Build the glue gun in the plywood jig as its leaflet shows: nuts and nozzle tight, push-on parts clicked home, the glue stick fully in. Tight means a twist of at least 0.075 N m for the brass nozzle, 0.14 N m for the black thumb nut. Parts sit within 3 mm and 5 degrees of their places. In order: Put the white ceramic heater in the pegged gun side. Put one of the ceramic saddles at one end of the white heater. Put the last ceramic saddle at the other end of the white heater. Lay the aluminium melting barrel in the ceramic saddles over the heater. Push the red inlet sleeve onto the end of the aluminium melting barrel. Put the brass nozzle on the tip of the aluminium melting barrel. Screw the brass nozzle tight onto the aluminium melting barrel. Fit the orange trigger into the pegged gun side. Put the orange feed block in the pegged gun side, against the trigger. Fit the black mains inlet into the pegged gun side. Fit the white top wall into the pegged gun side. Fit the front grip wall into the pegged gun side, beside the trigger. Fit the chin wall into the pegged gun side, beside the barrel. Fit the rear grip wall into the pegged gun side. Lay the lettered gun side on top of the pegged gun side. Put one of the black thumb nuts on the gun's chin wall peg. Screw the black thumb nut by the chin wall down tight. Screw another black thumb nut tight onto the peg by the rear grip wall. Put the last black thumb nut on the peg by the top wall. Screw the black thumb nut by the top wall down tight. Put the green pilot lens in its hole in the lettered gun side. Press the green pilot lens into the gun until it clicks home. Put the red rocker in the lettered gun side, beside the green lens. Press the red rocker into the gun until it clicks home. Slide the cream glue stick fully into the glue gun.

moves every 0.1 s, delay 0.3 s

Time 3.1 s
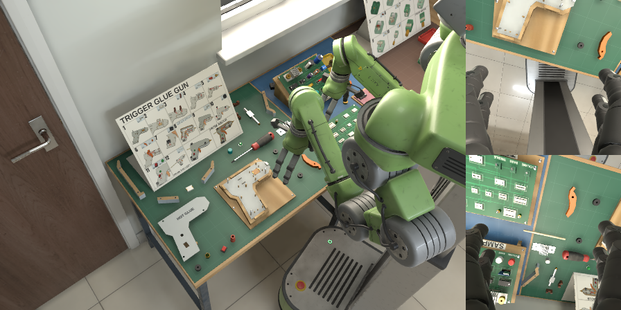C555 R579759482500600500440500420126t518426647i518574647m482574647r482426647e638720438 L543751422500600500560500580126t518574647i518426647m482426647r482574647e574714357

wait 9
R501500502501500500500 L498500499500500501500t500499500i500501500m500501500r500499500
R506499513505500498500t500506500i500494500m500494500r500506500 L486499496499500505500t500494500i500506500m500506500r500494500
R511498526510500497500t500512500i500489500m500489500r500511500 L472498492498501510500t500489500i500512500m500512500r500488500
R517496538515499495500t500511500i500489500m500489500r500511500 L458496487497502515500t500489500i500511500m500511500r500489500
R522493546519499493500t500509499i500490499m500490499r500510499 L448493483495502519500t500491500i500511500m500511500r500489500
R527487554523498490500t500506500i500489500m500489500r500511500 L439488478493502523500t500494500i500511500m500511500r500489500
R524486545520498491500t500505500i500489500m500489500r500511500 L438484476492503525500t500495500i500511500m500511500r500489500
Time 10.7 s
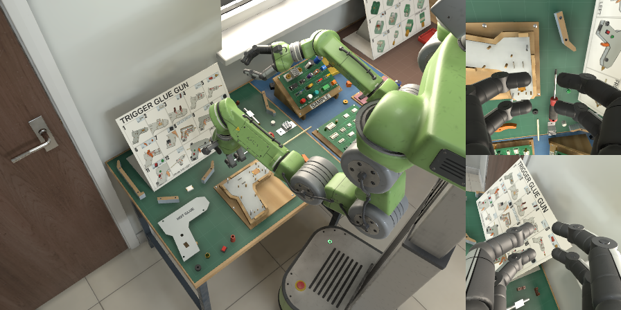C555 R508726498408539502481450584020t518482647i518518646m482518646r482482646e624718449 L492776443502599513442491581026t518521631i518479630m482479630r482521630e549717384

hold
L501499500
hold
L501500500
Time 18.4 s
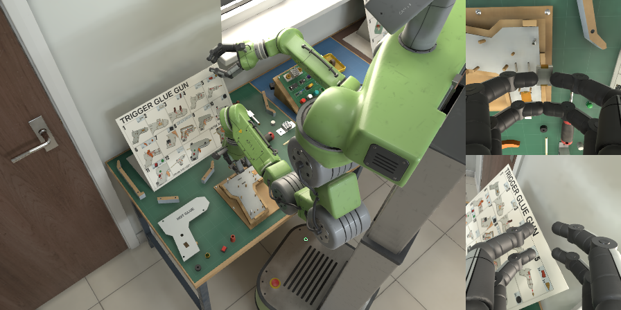C555 R481726501408539502480450584020t518482647i518518646m482518646r482482646e597718451 L506792449503600503441499581012t518514631i518486631m482494628r482506628e538723378

L518528504i500509495
L508525501t500494497m500501500r500499500
L502515499
L501505499
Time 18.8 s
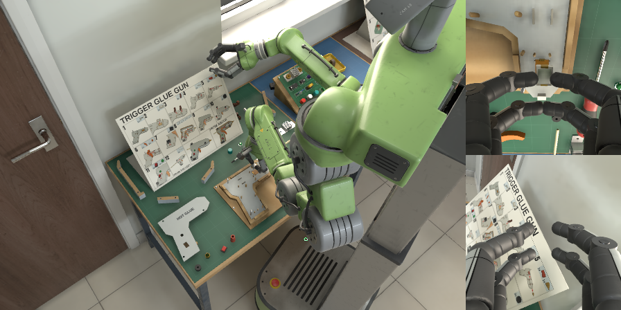C555 R481726501408539502480450584020t518482647i518518646m482518646r482482646e596718451 L520801453504600503439500579012t518514631i518486631m482494628r482506628e540725378

Li500508496
Lt500495497m500501499r500499499
hold
hold
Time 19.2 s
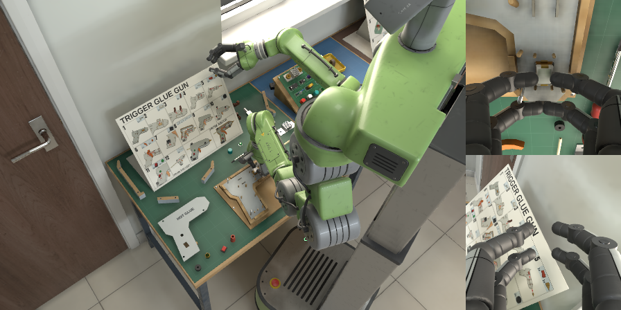C555 R481726501408539502480450584020t518482647i518518646m482518646r482482646e597718451 L521805453504600503439500579012t518514632i518487631m482493629r482507629e540727378

L500500499
hold
L500499499
L500499499
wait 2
L502500500
L504501501500501501500
L503502501
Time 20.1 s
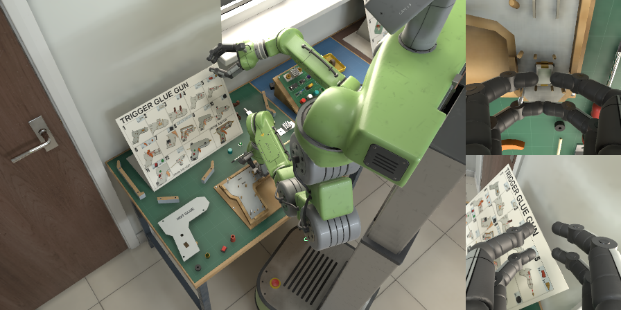C555 R481726501408539502480450584020t518482647i518518646m482518646r482482646e597718451 L520805452504600503439500579012t518514632i518487631m482493629r482507629e540727378

L501503500
L500504499
L501504499
L501504499
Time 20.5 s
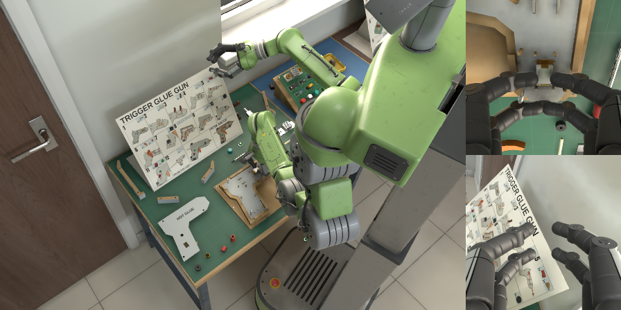C555 R481726501408539502480450584020t518482647i518518646m482518646r482482646e597718451 L521805453503600503439500580012t518514632i518487631m482493629r482507628e540727378

L501505499t500494497i500509496m500502499r500498499
L501507499t500493496i500510495m500503498r500497498
L501508498i500512495m500504498r500496498
L501509498t500492496m500505497r500495497
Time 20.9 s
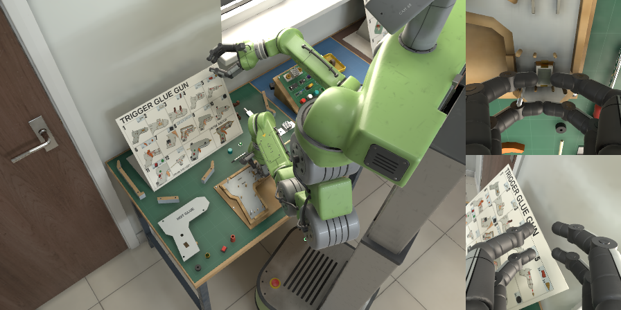C555 R481726501408539502480450584020t518482647i518518646m482518646r482482646e596718451 L521806453503600503439499580012t518514631i518486631m482493629r482507628e540727379

L502510497t500491496i500515494m500507496r500493496
L502512497499500499500t500490496i500516494
L502513496i500517493m500508495r500492495
L502513496t500490496m500509495r500491495
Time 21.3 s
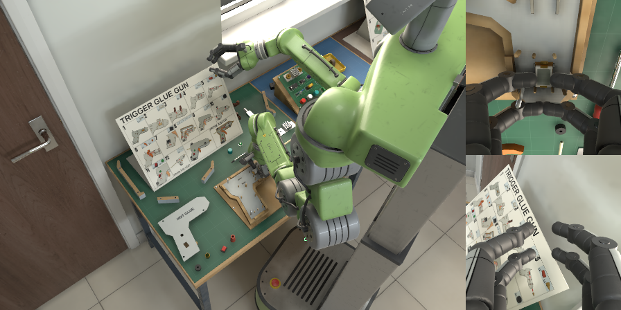C555 R481726500408539502480450584020t518482647i518518646m482518646r482482646e596718451 L521807453503600504439499580012t518514630i518485630m482494628r482506628e540728379

Li500518493
Lt500489496
hold
L502511496m500509494r500491494
L502506497
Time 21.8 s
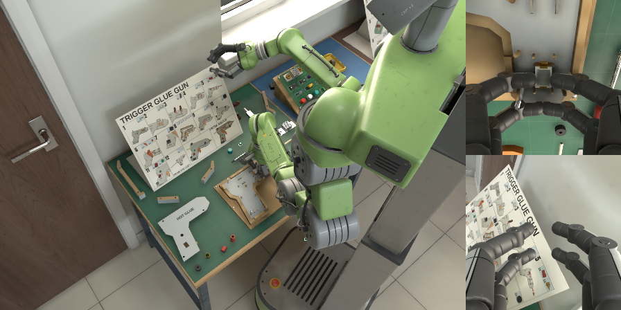C555 R481726500408539502480450584020t518482647i518518646m482518646r482482646e596718451 L521807453502600503439499579013t518514629i518485629m482494628r482506628e540728379

L501501498
L501501498
hold
Lt500491495i500516492m500507496r500493496
Lt500492496i500514494m500505497r500495497
L501502499t500493496i500512494m500504498r500496498
